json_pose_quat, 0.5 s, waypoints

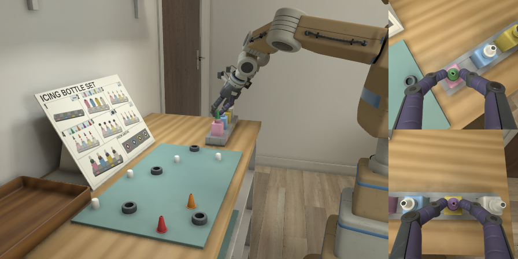R 631 -110 126, 54 9 -84, 17 -99 0, 18, tips 0 -18 146, 0 17 146. L 597 63 125, 51 -19 -84, -34 -94 0, 19, tips 0 18 146, 0 -18 147. Base. Camera 153 1128 425, 44 -85 -30, -89 -46 0
{"right": {"position": [0.631, -0.110, 0.126], "rotation": [0.024, -0.956, -0.083, -0.282], "gripper": 0.018, "thumb": [0.000, -0.018, 0.146], "index": [0.000, 0.017, 0.146]}, "left": {"position": [0.597, 0.063, 0.125], "rotation": [0.051, 0.944, -0.166, 0.280], "gripper": 0.019, "thumb": [0.000, 0.018, 0.146], "index": [0.000, -0.018, 0.147]}, "base": [0.000, 0.000, 0.000]}

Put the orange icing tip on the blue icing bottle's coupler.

{"right": {"position": [0.639, -0.095, 0.175], "rotation": [0.072, -0.918, -0.186, -0.343], "gripper": 0.030, "thumb": [0.000, -0.024, 0.146], "index": [0.000, 0.023, 0.146]}, "left": {"position": [0.590, 0.106, 0.179], "gripper": 0.031, "thumb": [0.000, 0.024, 0.146], "index": [0.000, -0.024, 0.147]}}
